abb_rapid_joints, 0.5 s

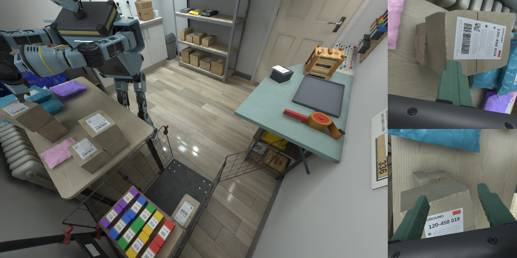R joints 124 27 -109 40 112 -113 111, 576 -350 1052, -41 1 -91, -90 16 41, 66. L joints 114 -5 -80 48 -81 71 -153, 608 -134 1063, 10 -50 -86, -44 -80 41, 0. Torso joints 445. Base. Camera 1038 821 1490, -63 -10 -77, -14 99 -2
T_ROB_R: MoveAbsJ [123.9,27.3,-109.1,39.8,112.4,-113.4,111.0], vmax, fine, tool0;
T_ROB_R: g_MoveTo 65.7;
T_ROB_L: MoveAbsJ [114.1,-4.6,-80.3,48.3,-81.0,70.7,-153.3], vmax, fine, tool0;
T_ROB_L: g_MoveTo 0.0;
Set_torso [445.5];
Set_base [0.0,0.0,0.0];

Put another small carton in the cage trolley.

T_ROB_R: MoveAbsJ [120.4,27.9,-108.3,39.4,111.9,-110.4,113.2], vmax, fine, tool0;
T_ROB_L: MoveAbsJ [111.1,-9.9,-79.6,35.6,-79.8,71.1,-165.4], vmax, fine, tool0;
T_ROB_L: g_MoveTo 0.3;
Set_base [0.4,0.5,0.1];
